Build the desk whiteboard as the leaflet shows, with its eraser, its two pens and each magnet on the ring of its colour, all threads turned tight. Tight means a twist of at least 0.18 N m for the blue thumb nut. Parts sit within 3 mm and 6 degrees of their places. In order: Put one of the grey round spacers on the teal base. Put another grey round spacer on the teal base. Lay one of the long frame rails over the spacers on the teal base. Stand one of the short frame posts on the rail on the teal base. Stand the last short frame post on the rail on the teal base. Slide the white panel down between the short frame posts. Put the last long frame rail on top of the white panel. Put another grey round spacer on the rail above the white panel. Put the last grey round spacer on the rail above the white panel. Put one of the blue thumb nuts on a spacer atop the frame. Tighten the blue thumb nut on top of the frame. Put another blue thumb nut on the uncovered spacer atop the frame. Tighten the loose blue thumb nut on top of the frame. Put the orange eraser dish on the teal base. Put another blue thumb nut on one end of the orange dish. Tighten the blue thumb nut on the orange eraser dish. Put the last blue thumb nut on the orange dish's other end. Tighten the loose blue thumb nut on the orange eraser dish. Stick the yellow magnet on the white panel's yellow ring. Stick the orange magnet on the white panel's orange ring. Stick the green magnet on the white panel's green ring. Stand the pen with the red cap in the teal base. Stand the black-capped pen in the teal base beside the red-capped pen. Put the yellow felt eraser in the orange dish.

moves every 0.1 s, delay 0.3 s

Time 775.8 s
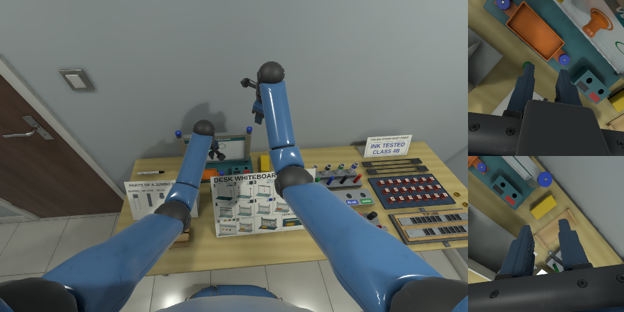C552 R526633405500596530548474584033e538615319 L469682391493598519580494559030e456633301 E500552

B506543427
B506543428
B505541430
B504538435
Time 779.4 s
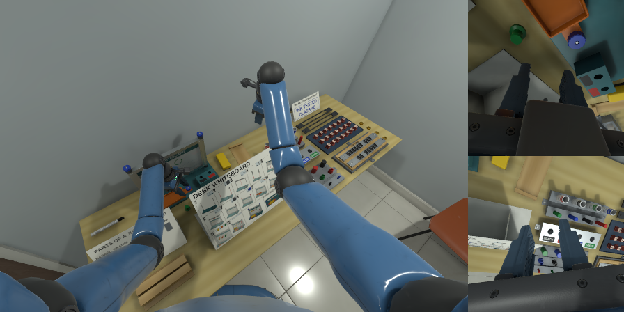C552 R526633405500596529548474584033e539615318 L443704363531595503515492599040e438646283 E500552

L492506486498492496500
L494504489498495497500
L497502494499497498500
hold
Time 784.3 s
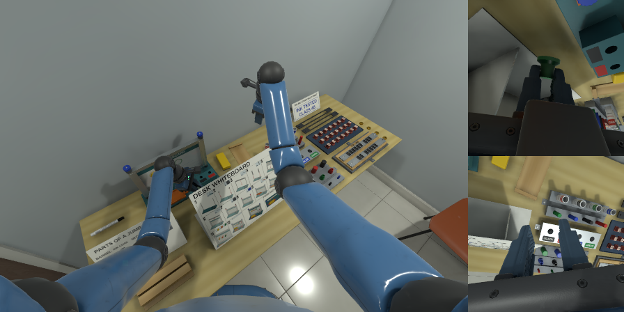C552 R526633405500596529548474584033e539615318 L460705366542591506512488599017e442646283 E500552

L500470520509507515500
L498468519508508515500
L495467516507507515500
L492466513506507515500
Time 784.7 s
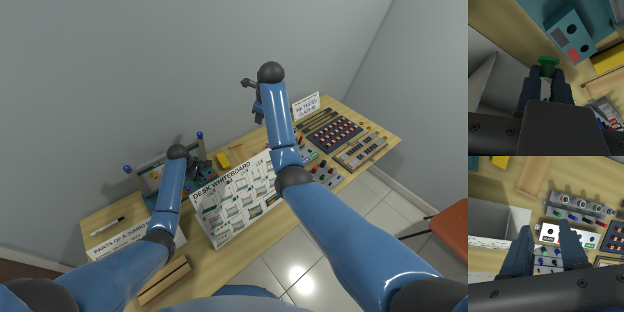C552 R526633405500596529548474584033e539615318 L462695375521596517525478594017e447644286 E500552

L487469508504507516500
L483472505502507517500
L479478501500506517500
L475484497498505516500
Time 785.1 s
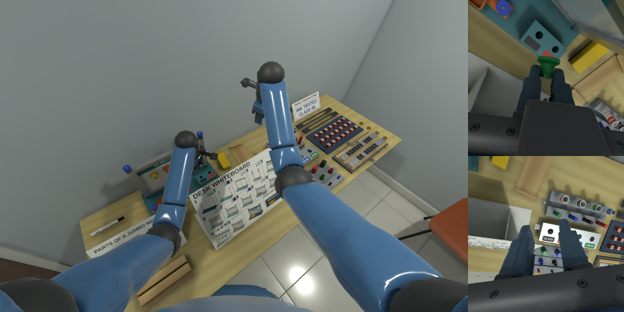C552 R526633405500596529548474584033e539615318 L460680383501596526541475588017e450642290 E500552

L475491494497504513500
L477495493496503511500
L480498494496502509500
L484500495497502506500
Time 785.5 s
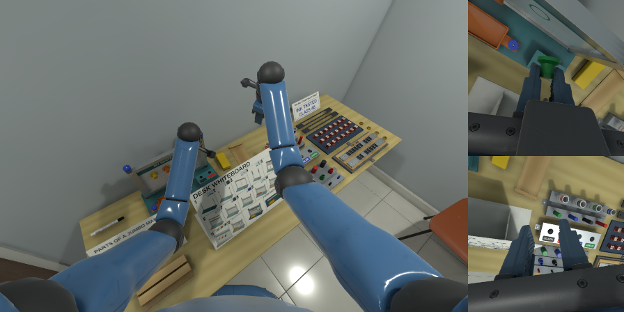C552 R526633405500596529548474584033e539615318 L451671384480594528554487583017e452641292 E500552

L492501496498501503500
L498500498
L500499500500500501500
hold
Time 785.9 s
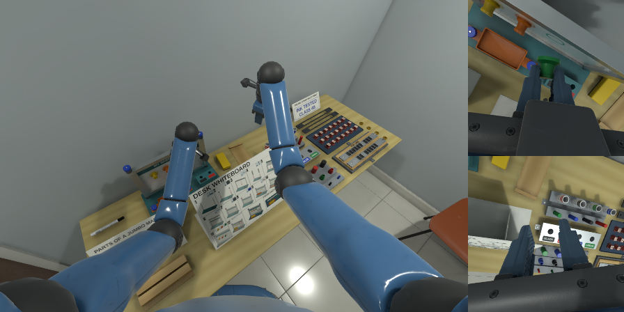C552 R526633405500596529548474584033e539615318 L443669381469592525558498582017e451641292 E500552

L501500500
L500502500500501500509
L499509501502504502500
L498516502504508504500
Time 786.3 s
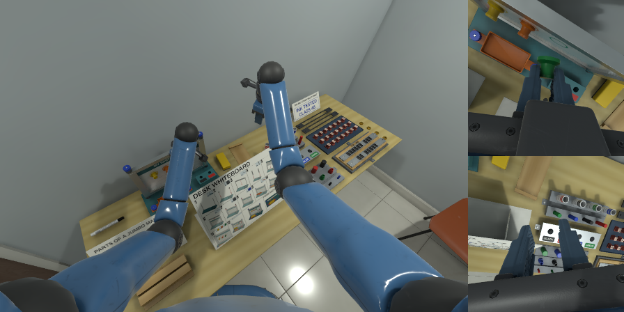C552 R526633405500596529548474584033e539615318 L441669381467591524558500581017e451641292 E500552

L498522504506510505509
L497524504507512506509
L497525504507512507509
L497524504507512506509
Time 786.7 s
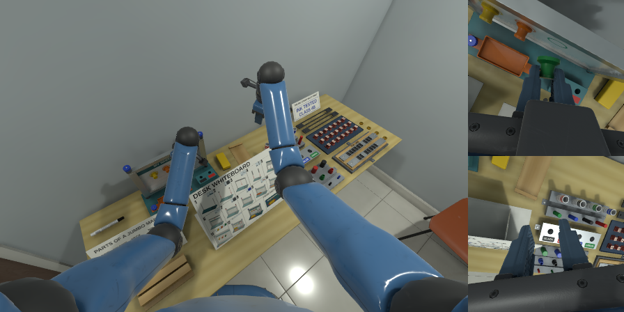C552 R526633405500596529548474584033e539615318 L441673381466590528563500577017e451643288 E500552

L498521505506511505509
L498517505505508505509
L496511506503505503500
L494506507502503501509
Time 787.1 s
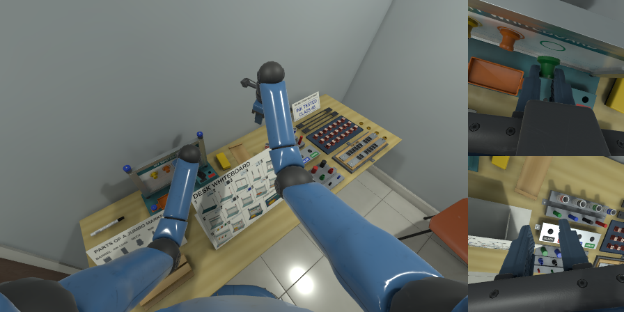C552 R526633405500596529548474584033e539615318 L440684384464583543576499565017e450647280 E500552

L496502505
hold
L500499500
hold
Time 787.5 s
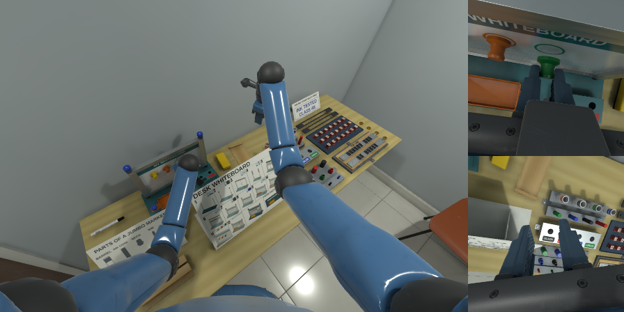C552 R526633405500596529548474584033e539615318 L438690386464579550582500558018e449648277 E500552

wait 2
L499500502500500501500
L498500503
L497499504
L497499504
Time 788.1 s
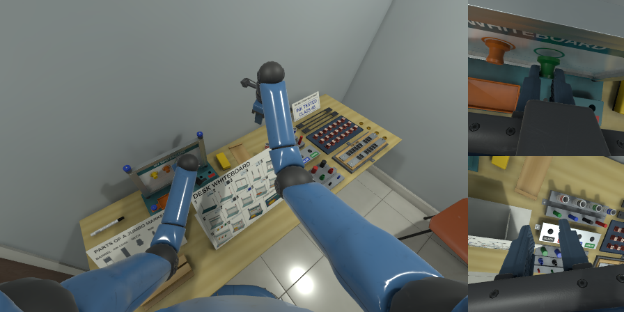C552 R526633405500596529548474584033e539615318 L438690387465578551582500557018e449648278 E500552

L498500502500501500509
hold
L500501500500500500509
L501502500499500500509
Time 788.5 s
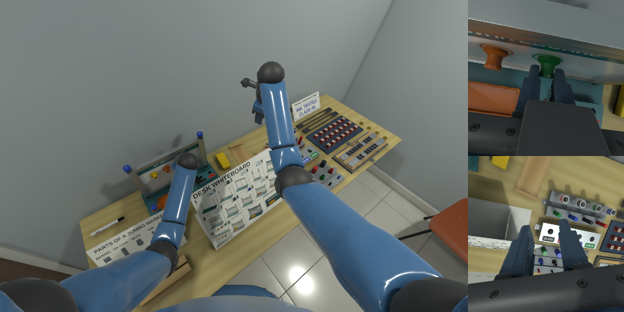C552 R526633405500596529548474584033e539615318 L437690388464578551582500558018e449647279 E500552

hold
hold
hold
hold
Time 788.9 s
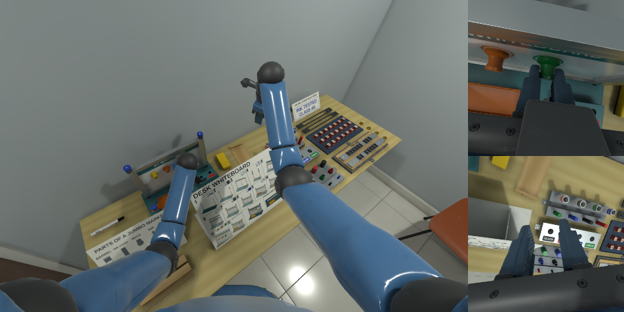C552 R526633405500596530548474584033e539615318 L437690389464578551582501557018e449647279 E500552

hold
L499500499
hold
hold
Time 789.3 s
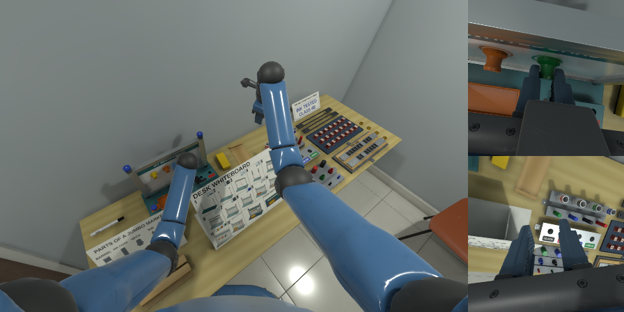C552 R526633405500596529548474584033e539615318 L436690389464578551582501557018e449647279 E500552

hold
L500500499500500500512
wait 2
L500499500
hold
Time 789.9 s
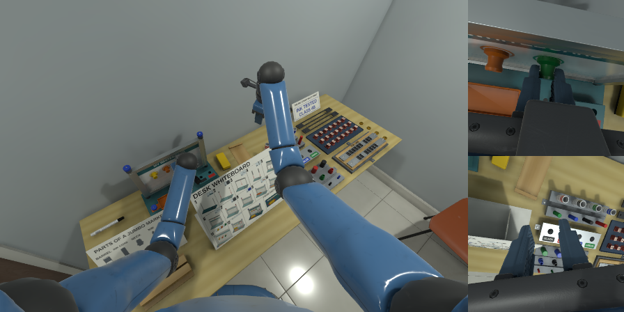C552 R526633405500596529548474584033e539615318 L436690388464578551582501557018e449647279 E500552

hold
hold
hold
L500500500
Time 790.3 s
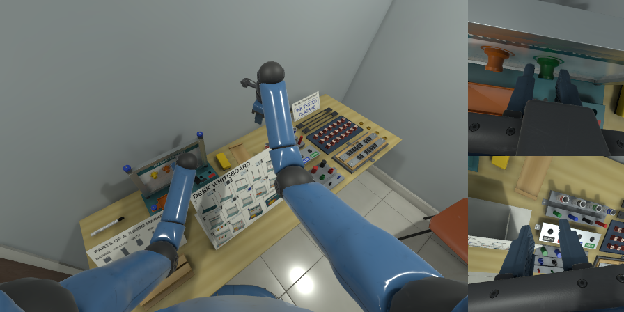C552 R526633405500596529548474584033e539615318 L436690388464578551582501557030e449647279 E500552

L500500500500500500497
hold
L500499500500500500496
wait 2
L500500500501500500497
hold
L500500499500500500497
hold
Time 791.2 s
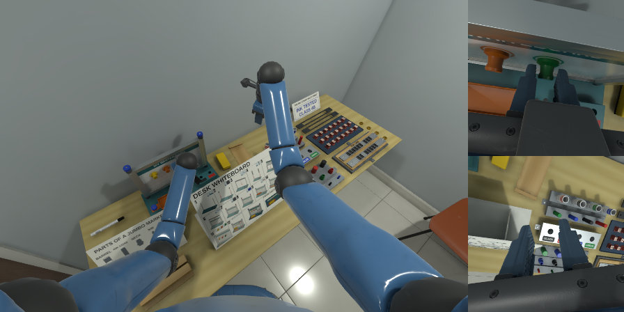C552 R526633405500596529548474584033e539615318 L436690389464578551582501557026e449647279 E500552

L500500500500500500497
hold
hold
hold
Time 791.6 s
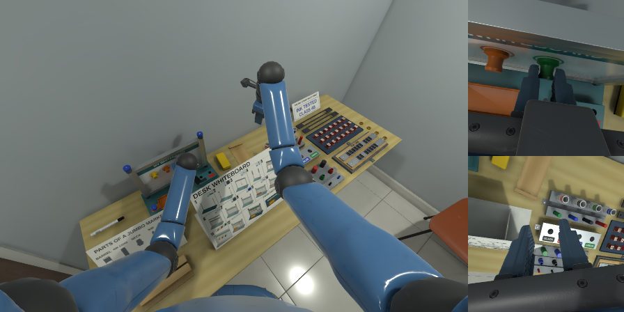C552 R526633405500596529548474584033e539615318 L436690388464578551582500557020e449647279 E500552

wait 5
L500498501
L500496501
L500497501500500500496
L500498501500500500509
hold
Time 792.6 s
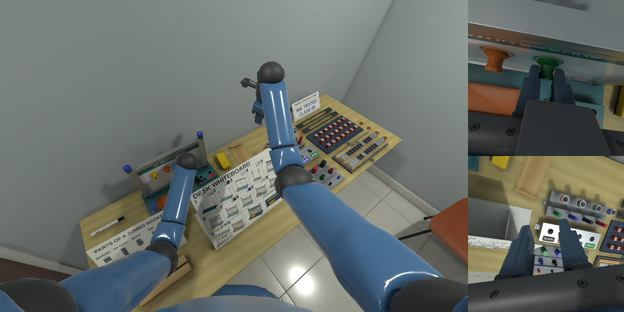C552 R526633405500596529548474584033e539615318 L436690389464578551582500557018e449647279 E500552

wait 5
L499499500
L499498500
L499498500
hold
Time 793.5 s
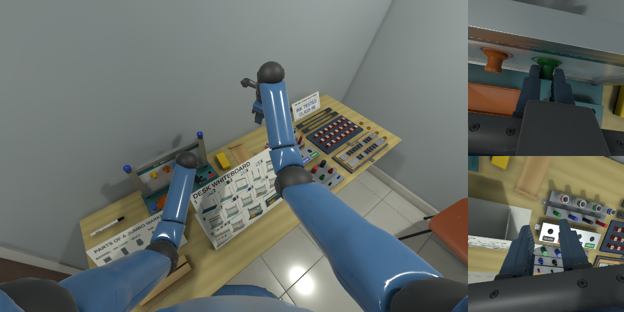C552 R526633405500596529548474584033e539615318 L436689389464578551582501557018e449647280 E500552

hold
L499499500
L498499500
hold
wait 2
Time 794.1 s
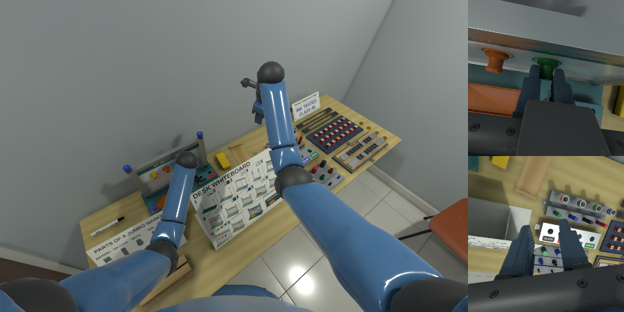C552 R526633405500596529548474584033e539615318 L436689389464578551582501557018e449647279 E500552

L499500500500500500512
hold
hold
hold
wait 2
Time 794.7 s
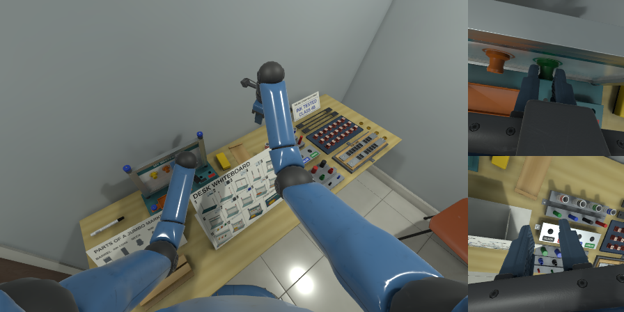C552 R526633405500596529548474584033e539615318 L436689389464578551582500557020e448647279 E500552

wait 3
L507500490
L513499480
L513498478500498500500
L508494482499497499500
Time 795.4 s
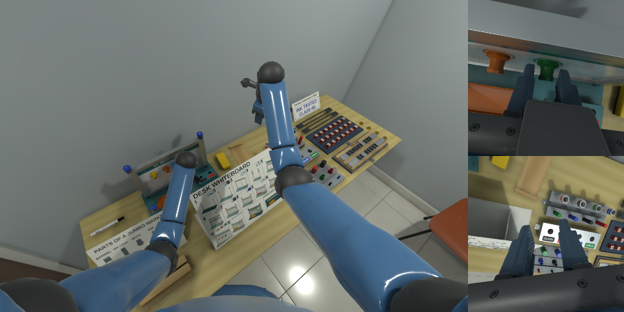C552 R526633405500596529548474584033e539615318 L436689389464578551582501557030e448647279 E500552

L498488487496495497500
L489484492493494495500
L481480495490495494500
L477479495488498494500
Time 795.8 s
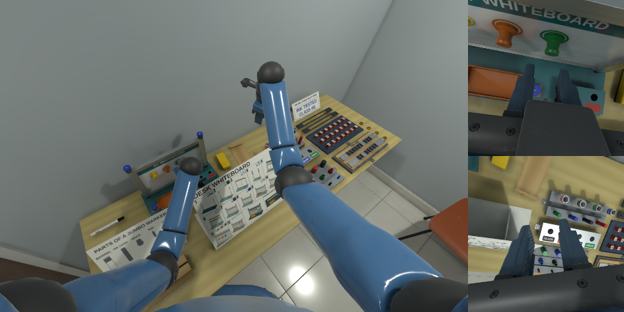C552 R526633405500596529548474584033e539615318 L440687380464579550581500559030e449650273 E500552

L479483493488505495500
L485489491490510495500
L491496489492514496500
L496501488494516498500
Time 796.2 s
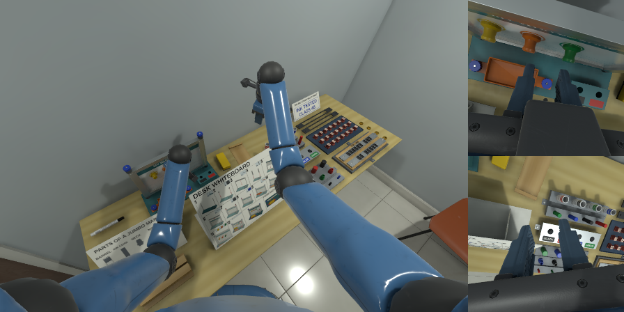C552 R526633405500596529548474584033e539615318 L433679377468588536577502564030e447648279 E500552

L500504486495516499500
L503502484496516500500
L504499482498514502500
L504495482501511505500
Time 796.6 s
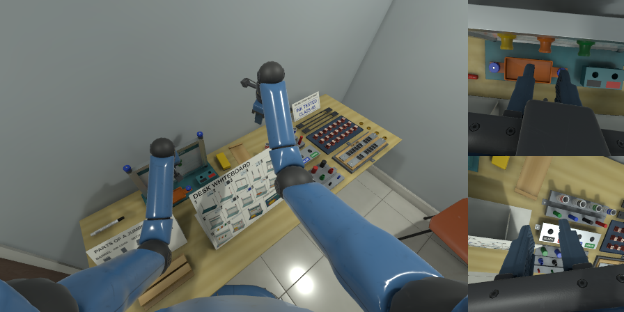C552 R526633405500596529548474584033e539615318 L429677373479593530588505546030e444647279 E500552

L503493487503506507500
L502493493505503508500
L501494497505502508500
L500495499504501506500
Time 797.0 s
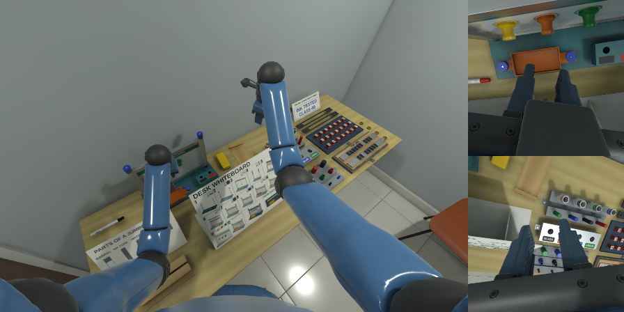C552 R526633405500596529548474584033e539614318 L430677365482593531596509526030e444650272 E500552

L500498500502500503500
hold
hold
L500499500
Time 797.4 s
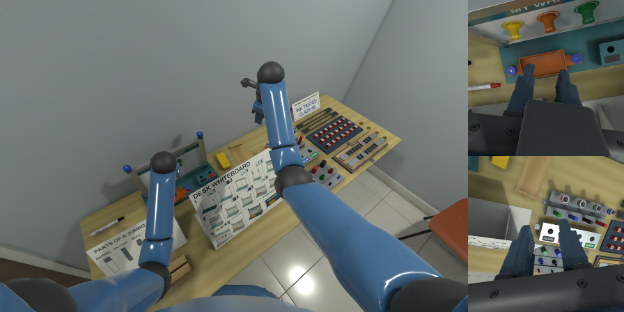C552 R526633405500596529548474584033e539614318 L431674363474589538595518524030e445652267 E500552

hold
R500494500e500495500 L500494500e500495500
R500486500e500486500 L500486500e500486500
R500480499e500480500 L500480500e500480500
R500479499e500479500 L500479499e500479499
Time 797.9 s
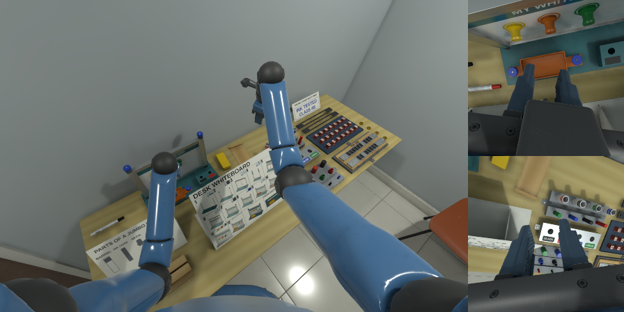C552 R526633405500596529548474584033e539615318 L431674363473588538595519524030e445652267 E500552

R500483499e500483500 L500483499e500482499
R500491500e500490500 L500491499e500490499
R500498500
hold
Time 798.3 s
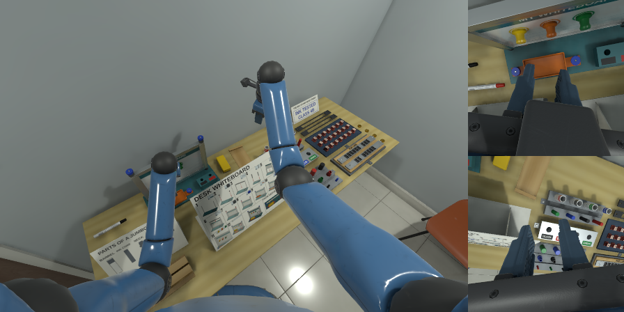C552 R526632405500596529548474584033e539614318 L431674364473588538595519524030e445652267 E500552

hold
hold
L497507494496504501500
L492516489492507501540
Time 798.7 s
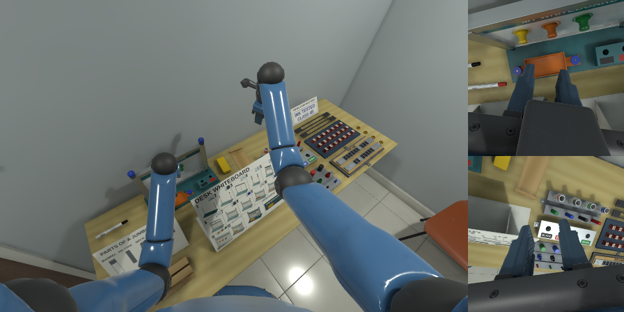C552 R526633405500596529548474584033e539615318 L431674363473588538595519524030e445652266 E500552

L488521487490510501540
L486522487489513502540
L483521488488514502540
L482519490488515502540
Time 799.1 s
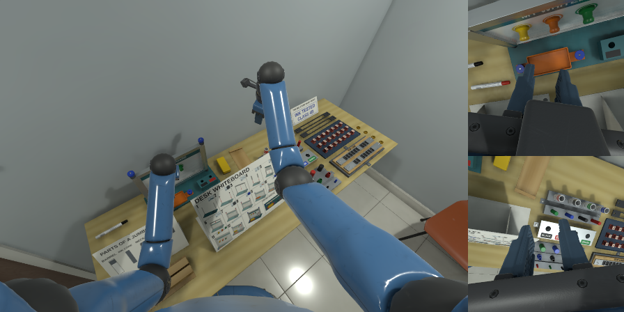C552 R526633405500596529548474584033e539615318 L429678361474590534596521518030e445652266 E500552

L482516491489516503530
L481515490490516503500
L481514490490515502500
L481514489490516502500
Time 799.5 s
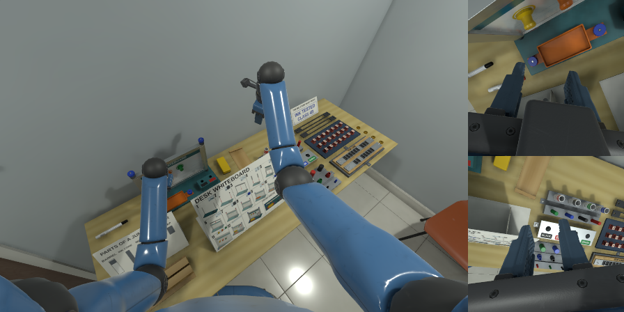C552 R526633405500596529548474584033e539615318 L422687356478595523597525493059e443652266 E500552

L482514489491516502500
L482514488491516501500
L482513487491516501500
L482513486491516501500
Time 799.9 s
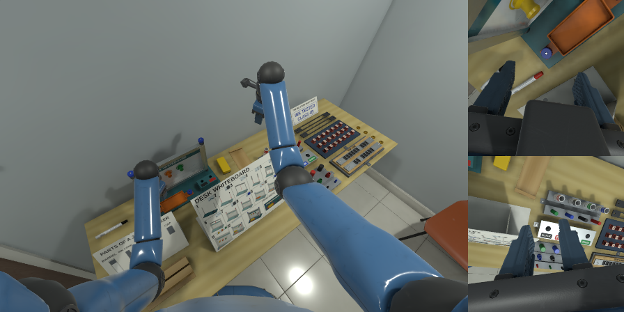C552 R526633405500596529548474584033e539615318 L413694352479597514591525466075e441651266 E500552

L482513484490517501500
L483513483490516500500
L483514482491515500500
L483513481491514500500
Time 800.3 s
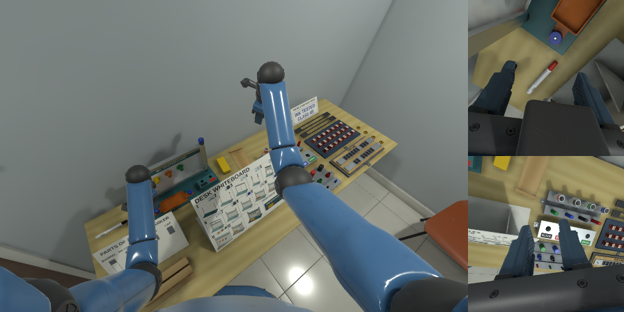C552 R526633405500596529548474584033e539615318 L405700346480598505579520442075e439651266 E500552

L485512480491513500500
L487510481492511500500
L489509484494507500500
L492506488495505500500
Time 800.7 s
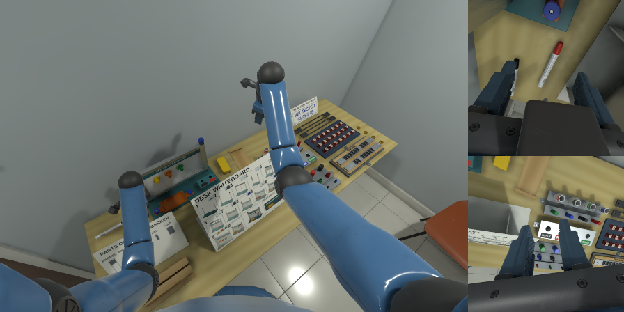C552 R526633405500596529548474584033e539615318 L398706338480598496563510423075e437651266 E500552

L496503492497503500500
hold
L500500500
hold
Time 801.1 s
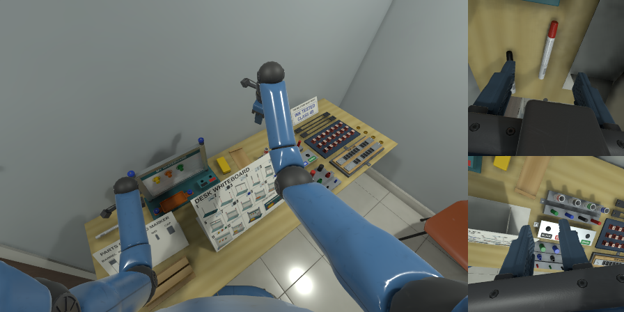C552 R526633405500596529548474584033e539615318 L393710331479597489552501415075e436652265 E500552

L500501500499500501460
L497508498497500504460
L493517496495500508460
L491524494493500512461
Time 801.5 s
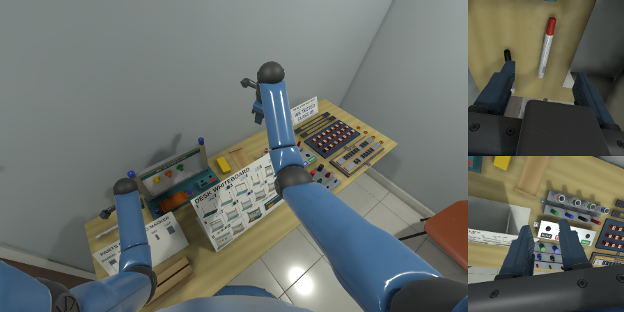C552 R526633405500596529548474584033e539615318 L392711331479597488551500414075e436652264 E500552

L490528494492500514500
L490527494492500514500
L491524495493500512500
L494523496495500508500
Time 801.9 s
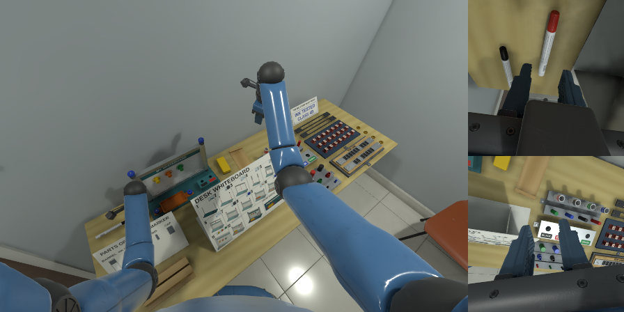C552 R526633405500596530548474584033e539615318 L389719329466592479551500414035e437651267 E500552

L497523498498500505500
L499520499
L500516499
L500509500
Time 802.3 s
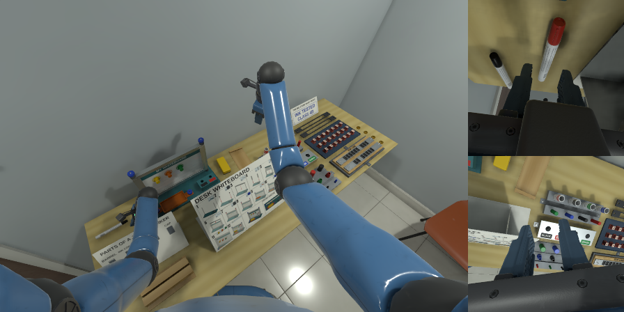C552 R526633405500596529548474584033e539615318 L386731327452583471552500414031e436649273 E500552

hold
hold
hold
L500499500500500500483
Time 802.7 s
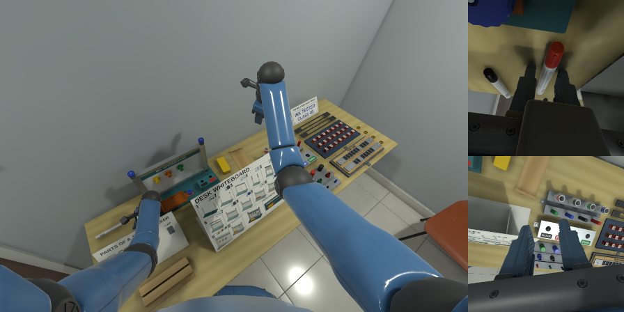C552 R526633405500596529548474584033e539615318 L386736327451582471552500414026e435647278 E500552

hold
hold
hold
hold
hold
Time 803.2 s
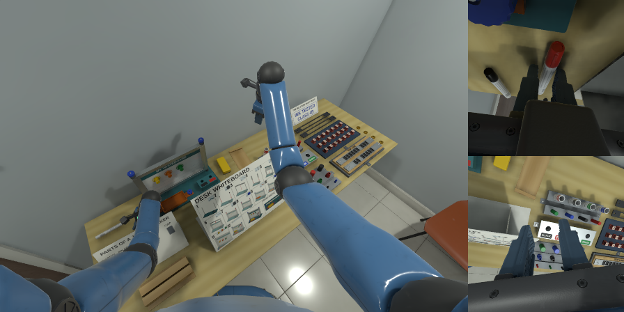C552 R526633405500596529548474584033e539615318 L385736327451582471552500414015e435647278 E500552

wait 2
L500487500
L500475501
L502472503501500499500
L505473508503499498500
L510473518507498496500
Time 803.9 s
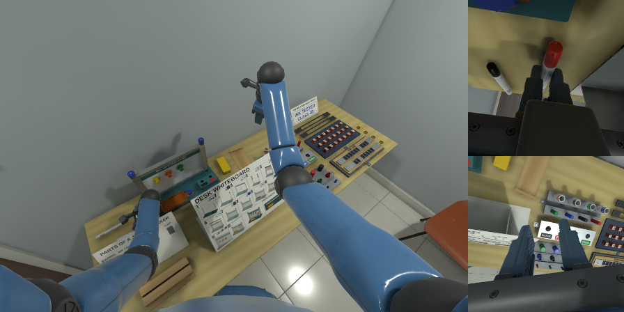C552 R526633405500596529548474584033e539615318 L385734327451582471551501414013e435648276 E500552

L517473526511497494500
L523476529513496491500
L526480527513496489500
L528484524513497488500
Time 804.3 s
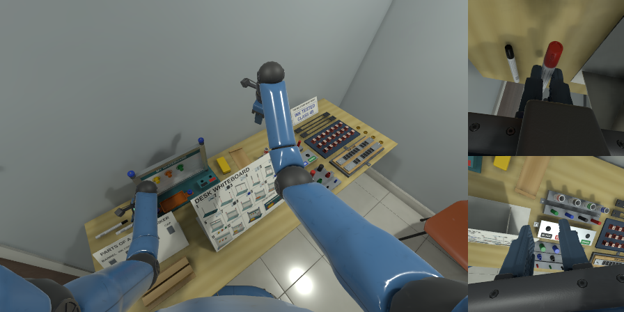C552 R526633405500596530548474584033e539615318 L388722332455586476553504415013e437650272 E500552

L530487520513497487500
L531490516512497486500
L532492513511497486500
L533493511511497486500
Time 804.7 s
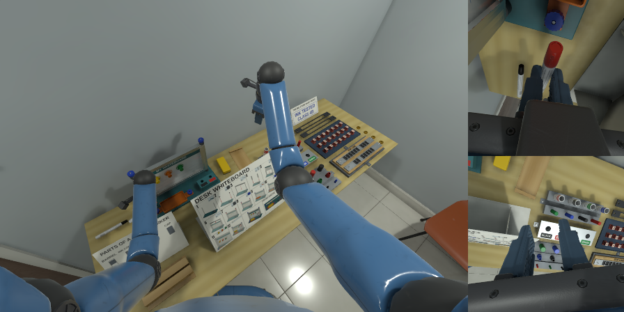C552 R526633405500596529548474584033e539615318 L401712344472596494559512420013e438650271 E500552

L534493510511496485500
L534492509510496485500
L534492509510496485500
L535491511510496485500
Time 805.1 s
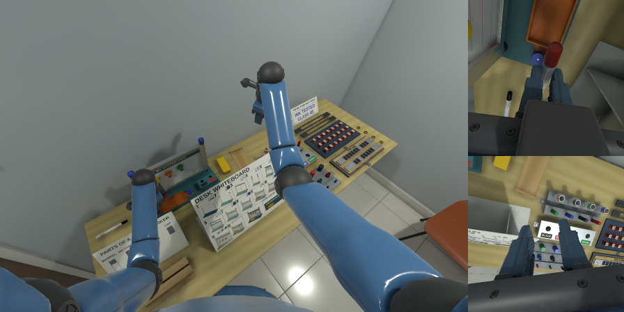C552 R526633405500596529548474584033e539615318 L415708350493599510566512426013e439651267 E500552

L535489513510496485500
L534487517511496486500
L533486520511496486500
L531485523511496487500
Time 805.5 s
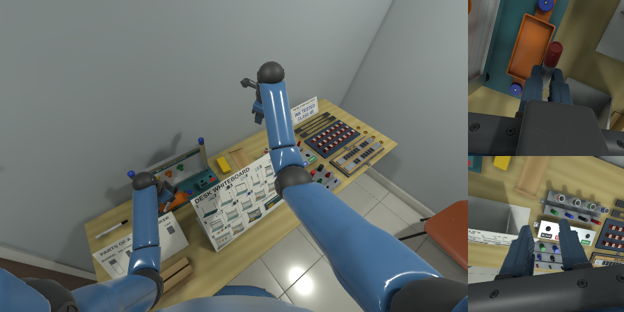C552 R526633405500596529548474584033e539615318 L429705354512597523572508431013e441652263 E500552

L528485525511496488500
L524488523510497490500
L519492519509497492500
L514499514507497493500
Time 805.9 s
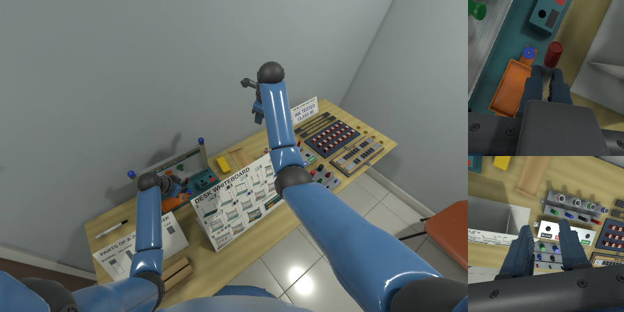C552 R526633405500596529548474584033e539615318 L445698364530586541578503437013e442653261 E500552

L510504509505498495500
L504503504
L501500501501500499500
hold
